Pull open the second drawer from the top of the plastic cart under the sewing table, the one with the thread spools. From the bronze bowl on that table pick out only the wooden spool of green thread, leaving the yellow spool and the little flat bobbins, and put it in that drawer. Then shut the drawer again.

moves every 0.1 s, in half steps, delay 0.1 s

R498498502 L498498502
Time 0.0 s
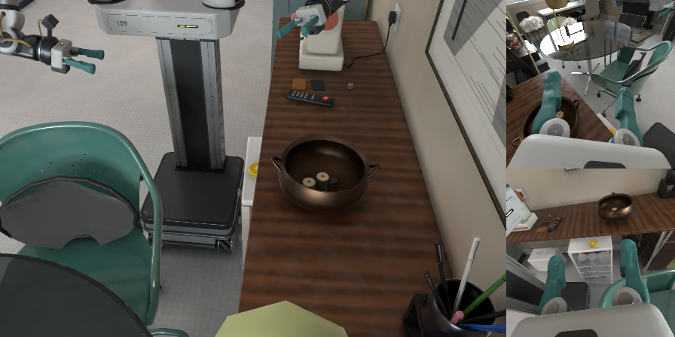C542 R404621482596527502505492400072e361544528 L521608495435521427435537567072e524541578

R500488502 L498502500504498500500
R500470502 L498508496512494503500
R500446504 L497514492523486508500
R498422504 L495520487533478513500
R498404502 L494526483539472516500
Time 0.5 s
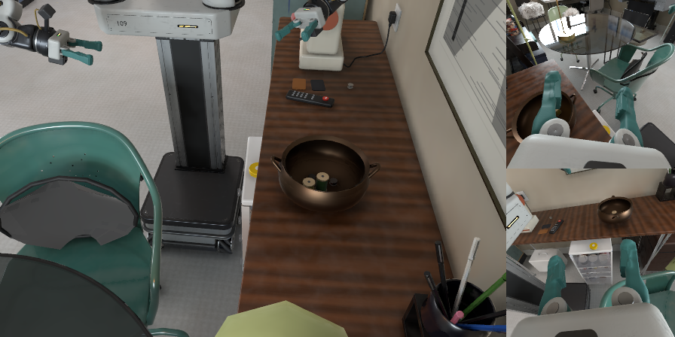C542 R404611482596527502505492400072e363538533 L521611492441529425428522565072e522538575

R498394502 L494530479544466520500
R500390502 L496532478546462523500
R500388502 L496532478546458523500
R500394502 L494530479544456524500
R498404502 L494528481540454526500
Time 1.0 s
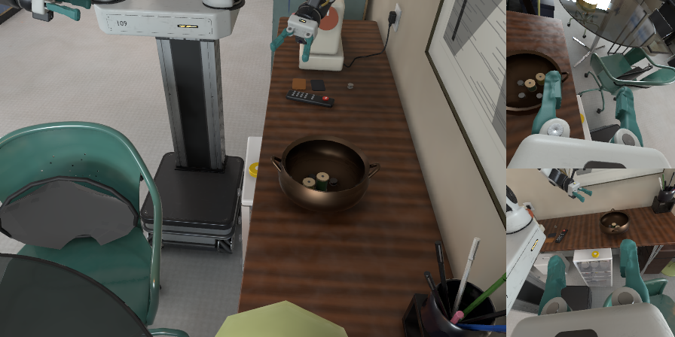C542 R404584482596528502505492400072e371527546 L520620486459549423409483538072e517533568

R498424502 L494524481536452526500e482486482
R498444502 L494522481536450526500e484488482
R498466502 L492522483533450527500e484488478
L492520483531450529500e484490476
L491518485529448529500e484492478
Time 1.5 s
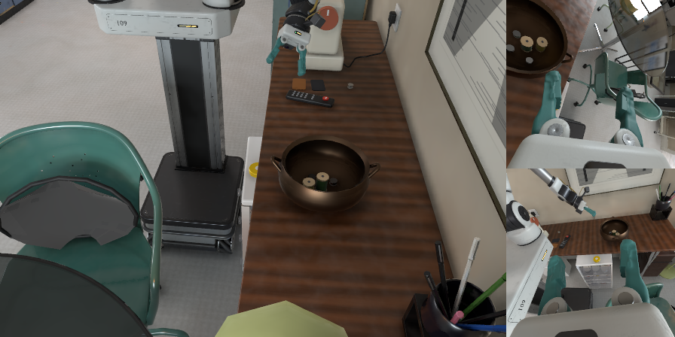C542 R404571482596527502505492400072e374525551 L518627481477564427412455488072e513530562

L493514485527448529500e486492481
L491512487525448529500
L491512489523448528500
L489514489523446528500
L489514489521444528500
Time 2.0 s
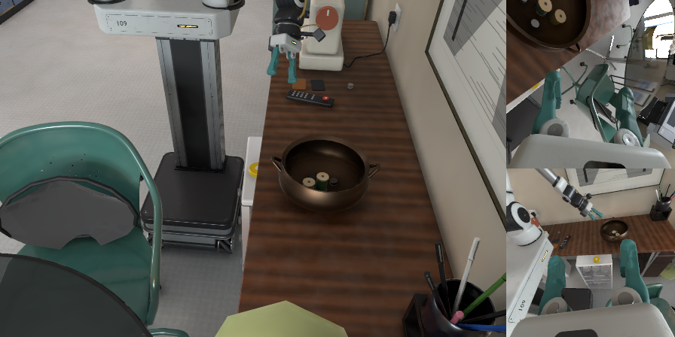C542 R404571482596527502505492400072e374525550 L516631477492576436443443440072e511529557

L487514491519444528500
L485514492517444528500
L484516494516442526500
L482518496514440523500
L478520498512440523500
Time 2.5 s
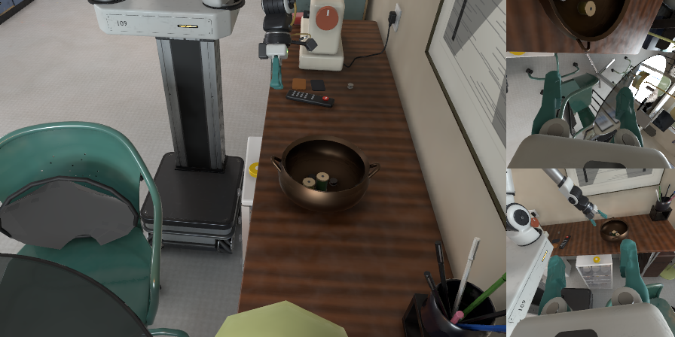C542 R404571482596527502505492400072e374525550 L513636474502585447497447415072e503527546

L478524500508440523500
L476528502506438523500
L474530503502438520483
L471536507500438520500
L471540509496438518500
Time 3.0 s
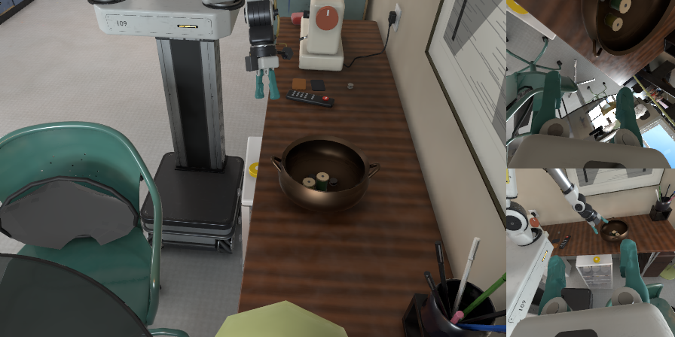C542 R404571482596527502505492400072e374525551 L506644474512588454553455428071e488529532

L471544513494438518500
L468546515490440517500
L468550519488438517500e468532453
L468552521486438517500e476538453
L468556523484438519500e482542454
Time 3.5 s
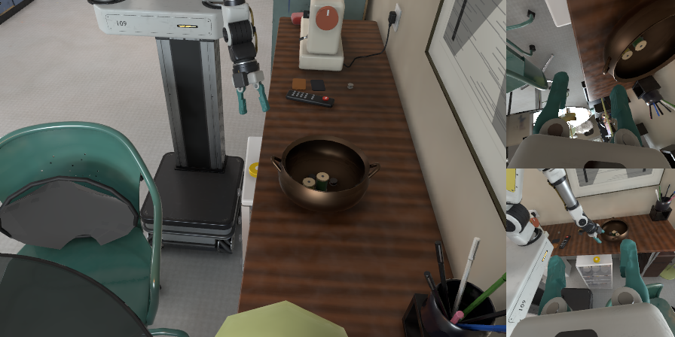C542 R404571482596527502505492400072e374525551 L498657478523587456589462472055e478536519

L465556525482440518500e487548452
L465556525480442518500e493552453
L467556527480442520500e497558453
L469558529478442520500e500562456
L469556529476444520500
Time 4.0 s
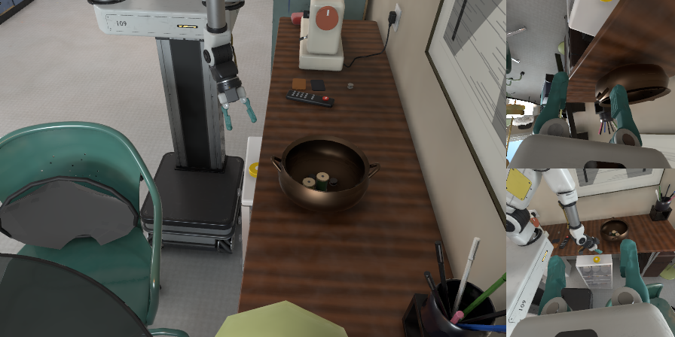C542 R404571482596527502505492400072e374525551 L490672484533584456593479529055e476551507

L469556531474444520500
L471556531474444522500
L473556531474444524500
L473554531472446523500
R502498502 L475554534472446521500
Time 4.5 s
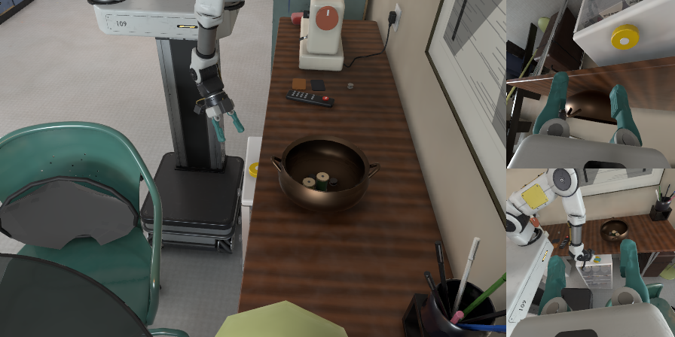C542 R404571482596527502505492400072e374525551 L482687492540580455568507573055e478571499

L474554536472446523500
L475552534470448523500
L477552534470448523500
L481548534472452521500
L483540528474460520500
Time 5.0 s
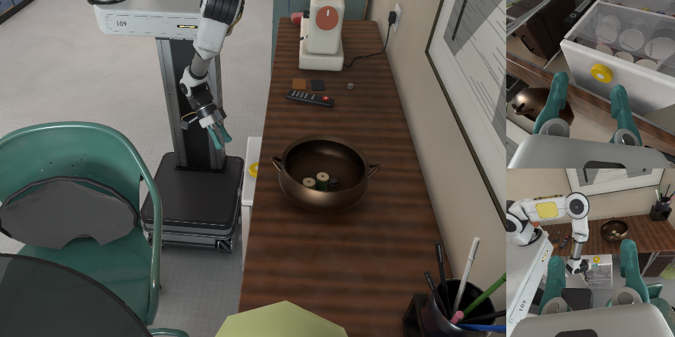C542 R404571482596527502505492400072e374525551 L476701500546576455524538589055e480593497

L488530523478470516500
L490520515485480511500
L495512510493488505500
hold
hold
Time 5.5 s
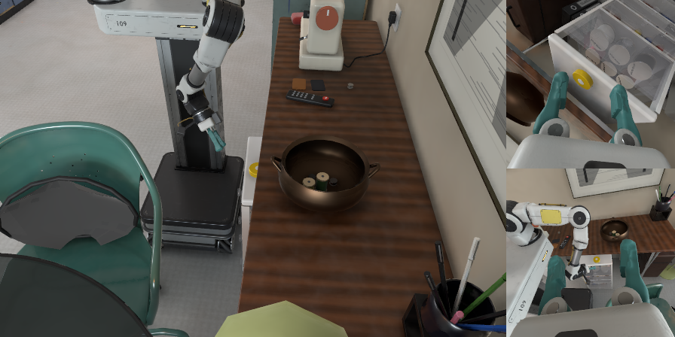C542 R404571482596527502505492400072e374525551 L474707503548575455504550587055e481602498

L500498502
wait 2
R502498504 L500498502
hold
R502496504
L502498502
hold
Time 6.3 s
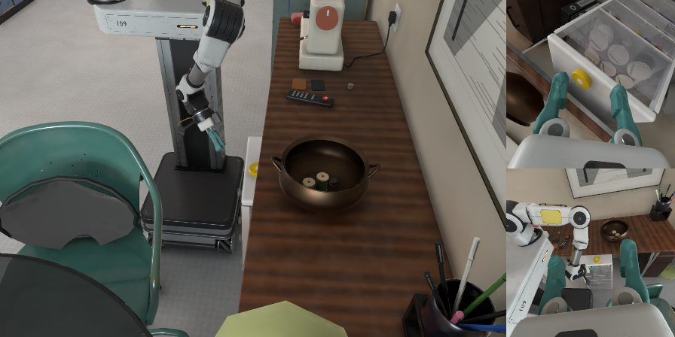C542 R404571483596527502505492400072e374525551 L474706503548575455505549587055e481602498

R500500502
R500502502 L500500502
R500506502e498508500 L500506502e504510500
R500514504e498516500 L500516502e504520500
R502524504e500526500 L500524502e502526500
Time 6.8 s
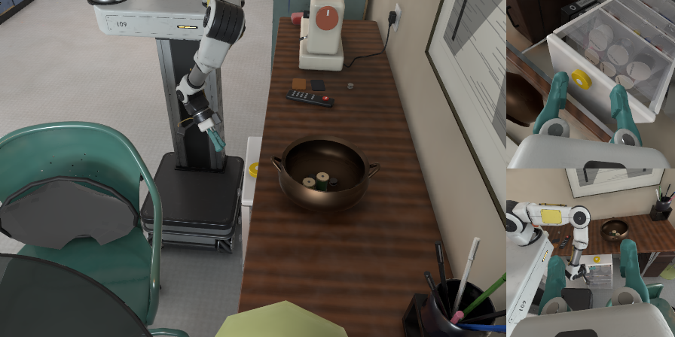C542 R404573483596527502505492400072e374526551 L474708504548575455505549587055e481604498

R502530502e500534500 L500530500e500532500
R502538502e500542498 L500538500e500540500
R500546502e498546498 L500546502e500546500
R500552502e496546496 L500552502e498552502
R500548502e496544496 L502548502e498550502
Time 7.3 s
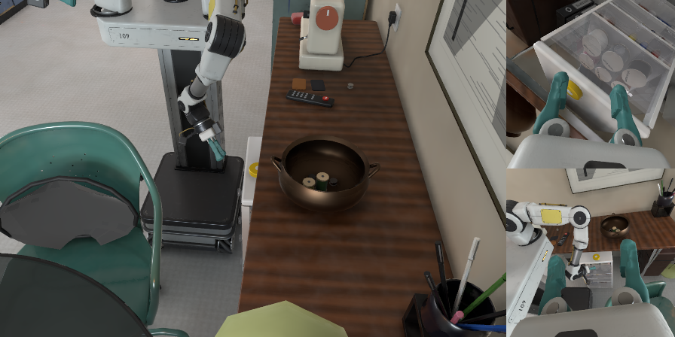C542 R404584483596527502505492400072e374537550 L474719504548575455505549587055e481615499

R502546504e498544498 L502546502e500546502
R502542504e500544500 L500542502e500544500
R502542502e500544500 L500542500e500544500
R500540502e500544498 L500540500e500542500
R500542502e498544498 L500544502e500546500
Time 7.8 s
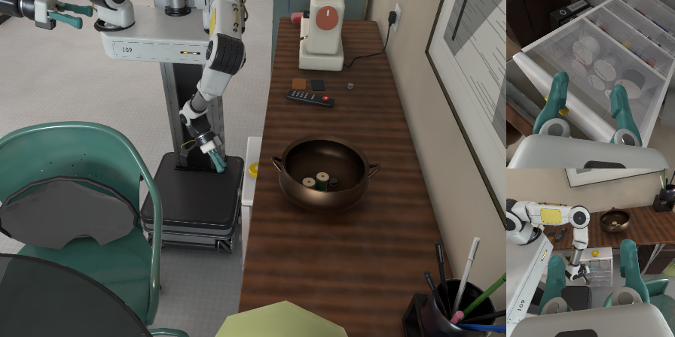C542 R404596483596527502505492400072e374548550 L474731503548575455505550587055e481626499

R500540502e500544500 L500542502e500544500
R502542502e500544498 L500542502e500544500
R502540502e500544500 L502540502e500542500
R500542502e498544500 L502542500e500544500
R500542502e500544500 L500542500e500544500
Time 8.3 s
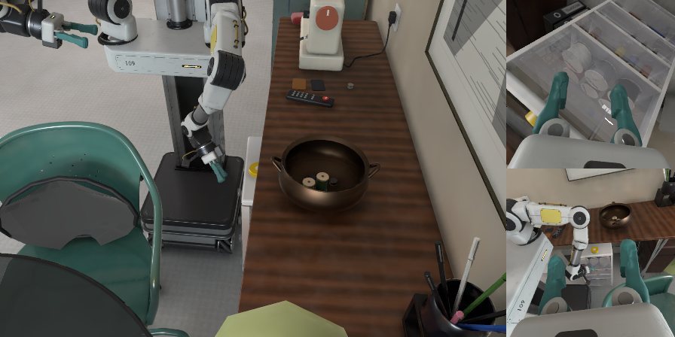C542 R404607483596527502505492400072e374559550 L474743504548575455505550587055e481638499

R500544502e500544498 L500544502e500546500
R502542502e500544500 L500542502e500544500
R502540502e500544500 L500540500e500542500
R500542504e500544500 L500540500e500542500
R500542502e498544498 L500544502e500544500
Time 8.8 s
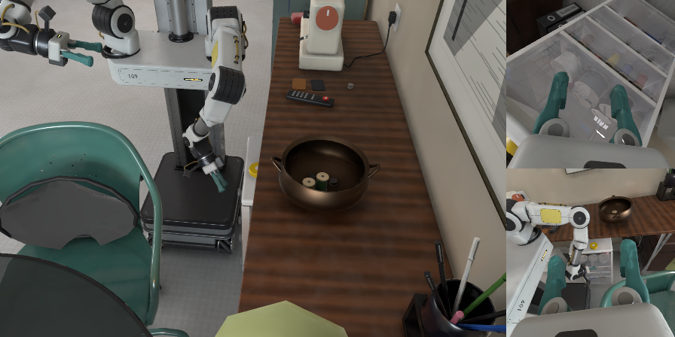C542 R404619483596527502505492400072e374571550 L474754504548575455505550587055e481649499

R500542502e498544500 L500542502e500544500
R502540502e500544500 L502540502e500542500
R502540502e500544500 L502540500e500542500
R502540502e500544498 L500542500e500544500
R500544502e500544498 L500544500e500546500
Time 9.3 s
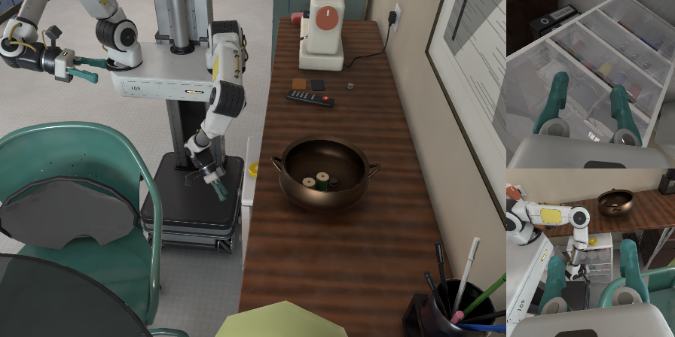C542 R404630483596527502505492400072e374582550 L474765504548575455505550587055e481660499

R500544502e498544498 L500544502e500546500
R500542502e498544500 L500542502e500544500
R500540502e500544500 L500540500e500542500
R502542502e500544500 L500542500e500542500
R502542502e500544500 L500542502e500544500
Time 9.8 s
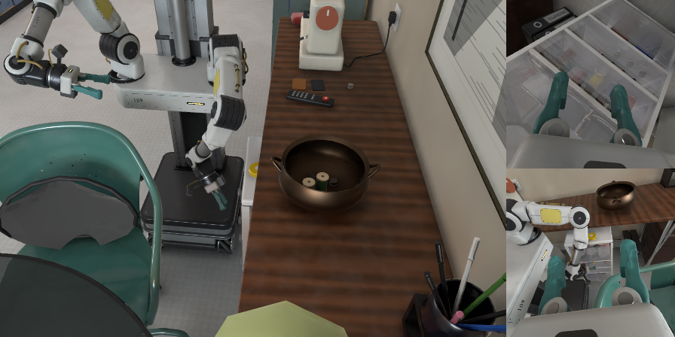C542 R404642483596527502505492400072e374594550 L474777504548575455505550587055e481672499

R500538502e500544500 L500538502e500540500
R500530502e502542502 L500530500e502534498
R500522502e502534502 L502524500e502526498
R502514502e502520500 L502514500e502518500
L500506502
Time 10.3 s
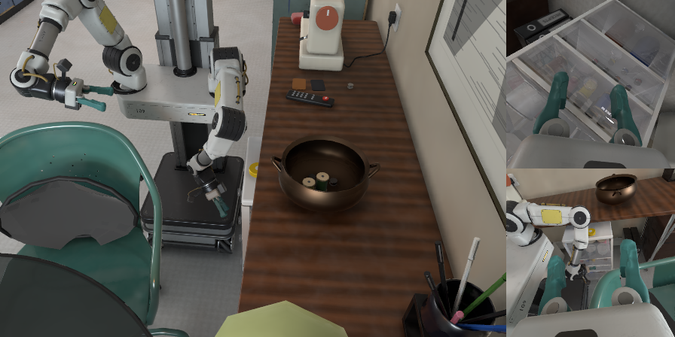C542 R404649483596527503505492400072e374603551 L474784504548575455505549587055e481680498

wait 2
L500500500
R500500502
hold
L508504499
L520512496
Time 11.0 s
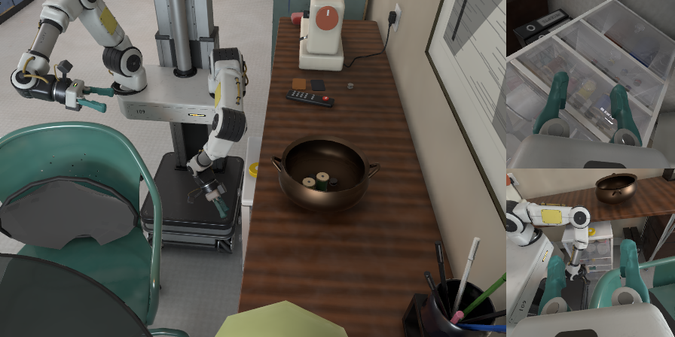C542 R404649483596527502505492400072e374603551 L474785504548575455505549587055e482680498

L535520493
L545526492
L545526492
L537520492
L529514493
